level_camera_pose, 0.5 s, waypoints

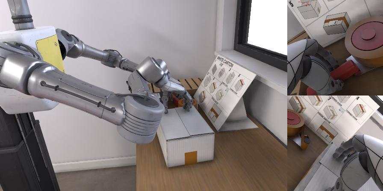R 106 425 845, 0 100 0, 98 0 21, 75, tips 11 6 134, 25 96 135, 7 99 135, -11 97 131. L 149 532 1183, -8 100 -3, -95 -9 -29, 18, tips 15 -32 134, 24 -66 134, 7 -66 135, -11 -65 131. Base. Camera 1365, -3 38 92, 100 9 0
R527606461500600500598500521075t500500500i500500500m500500500r500500500 L537633546492600497405491471018t500500500i500500500m500500500r500500500 B500500500

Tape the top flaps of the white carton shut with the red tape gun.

R526608461500600500598500521078t499497500m500499501 L538630545493599493405491471003t502480494i499508497m500505498r500503499
